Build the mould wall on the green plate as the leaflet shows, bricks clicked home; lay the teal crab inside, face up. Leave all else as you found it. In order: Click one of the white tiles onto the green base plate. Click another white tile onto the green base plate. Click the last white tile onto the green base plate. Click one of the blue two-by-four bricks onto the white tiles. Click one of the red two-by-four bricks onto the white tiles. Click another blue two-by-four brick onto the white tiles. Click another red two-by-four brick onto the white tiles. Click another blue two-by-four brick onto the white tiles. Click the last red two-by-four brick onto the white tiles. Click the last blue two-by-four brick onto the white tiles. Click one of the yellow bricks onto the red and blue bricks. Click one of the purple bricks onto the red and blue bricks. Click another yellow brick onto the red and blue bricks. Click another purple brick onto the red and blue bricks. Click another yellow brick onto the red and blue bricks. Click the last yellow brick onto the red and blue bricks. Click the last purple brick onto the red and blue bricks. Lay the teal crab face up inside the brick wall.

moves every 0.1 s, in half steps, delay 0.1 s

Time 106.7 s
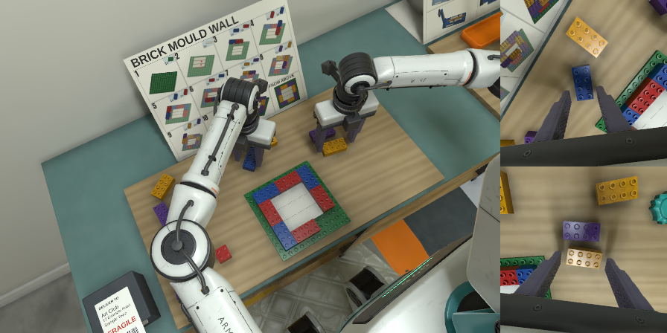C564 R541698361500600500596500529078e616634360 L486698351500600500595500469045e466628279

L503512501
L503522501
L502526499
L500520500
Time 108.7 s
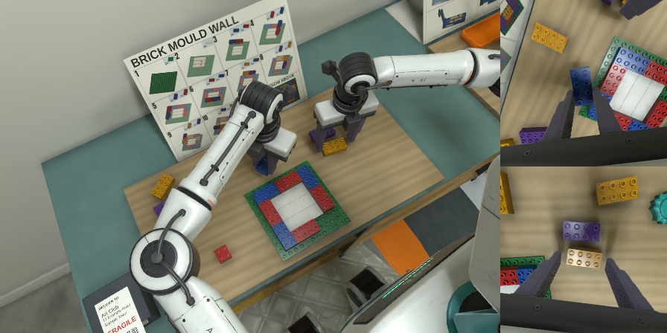C564 R541698361500600499596500529078e616633360 L498690340500600501586501448030e461624275

L583492424497536499500
L582500423497536499500
L580506424497536499500
L577514427497534499500e513504512
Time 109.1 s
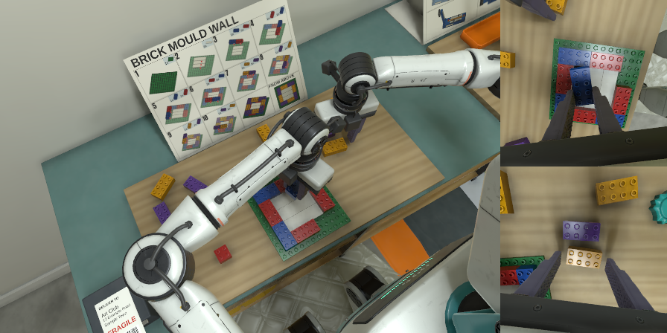C564 R541698361500600499596500529078e616634360 L515688324500600501569501427030e459623273

L572520434497534499500e516502514
L555528450499528498500
L535530467499518498500
L517520485499510498500
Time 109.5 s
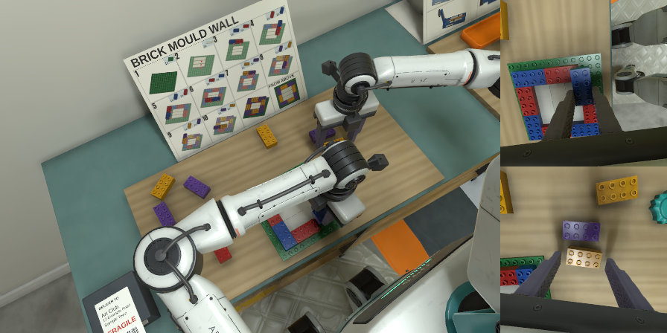C564 R541698361500600499596500529078e616634360 L529693311500600501551501414030e462624275

hold
L500500500
hold
hold
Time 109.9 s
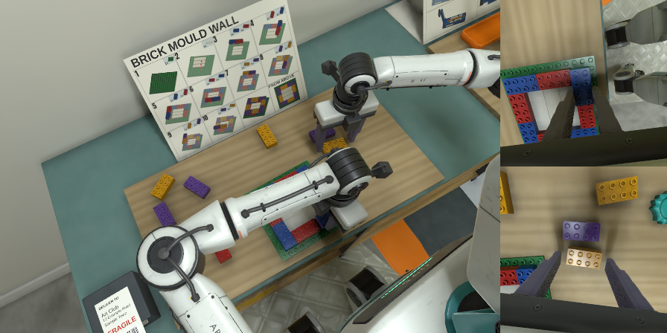C564 R541698361500600499596500529078e616634360 L530695310500600500548500412030e463626276

L501508502500498500500
L501516502
L498524501
L496526500
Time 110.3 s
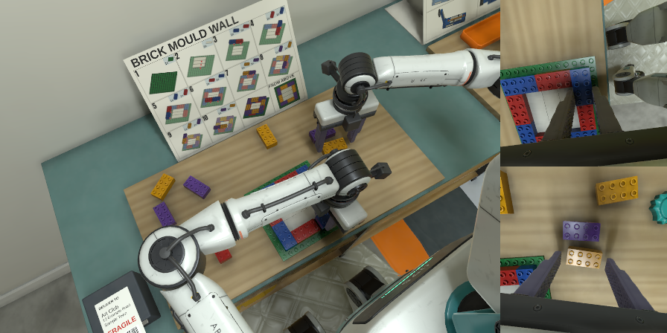C564 R541698361500600499596500529078e616634360 L530697310500600500549500413030e463627276

L494520501
L498512501
L498504501
hold
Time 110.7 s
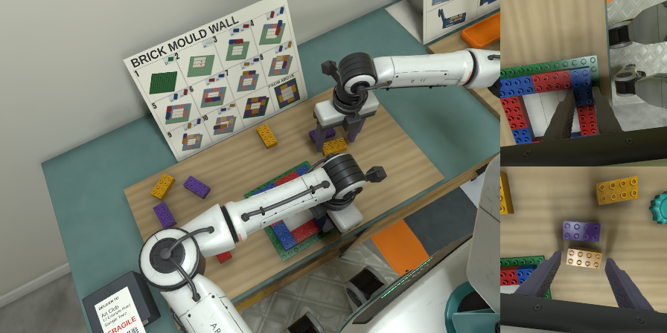C564 R541698361500600500596500529078e616634360 L529701310500600500549500413030e462629276

hold
L500504500498500501500
L503518501497500504500
L503532501496500506500
L502532499498500505500
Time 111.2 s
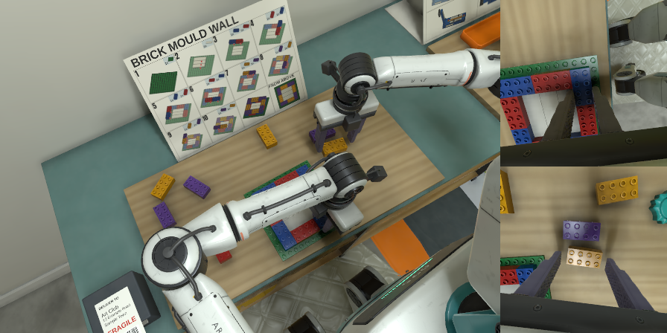C564 R541698361500600500596500529078e616634360 L529702310499600499549500413030e463629276

L502528499
hold
hold
R501512502500502500500 L502514499
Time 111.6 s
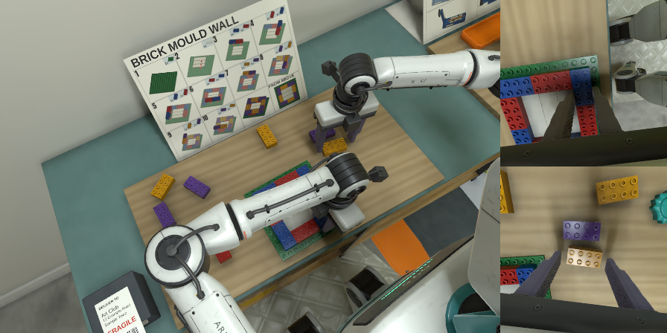C564 R541698361500600500596500529078e616634360 L529702310498600499549500413030e464629277

R502522504 L502502499
R501524502 L502498499
R500518500
L500498500
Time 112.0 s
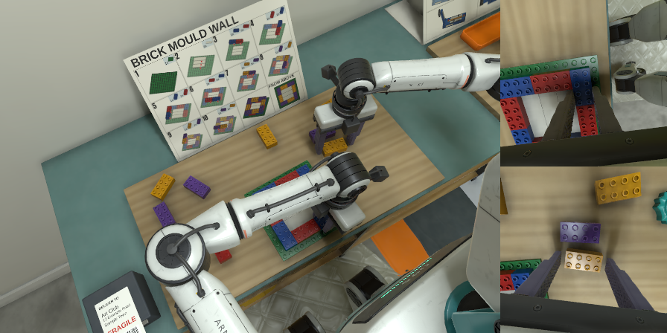C564 R542702361500600500596500528078e616636360 L529702310498600499549500413030e464629277

hold
R500500500
R500500500500500500460 L500500500498500501515
R500500500500500500460
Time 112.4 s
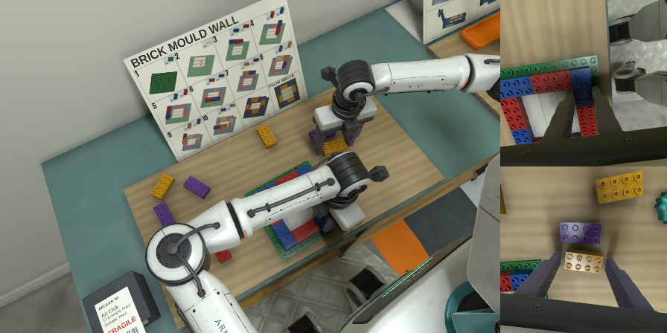C564 R542703361500600500596500528078e616636360 L529701310497600498549500413030e464629277

R500502500500500500460
R500502500500500500460
R500500500500500500490
R500500500500500500490
R500500500500500500490 L500496500
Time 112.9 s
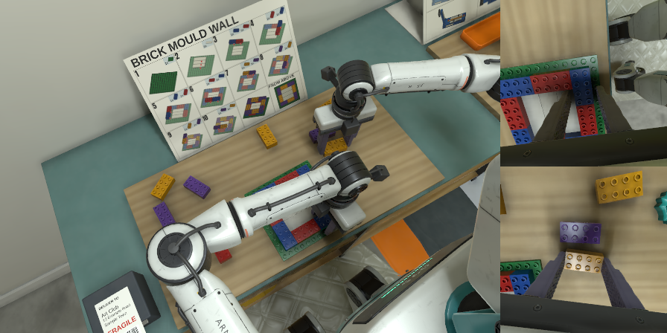C564 R542703361500600500596500528063e616636360 L529701310497600498549500413045e464629278

L498474501
L492454502500504500500
L462450513502518499500
L427458524502532499500
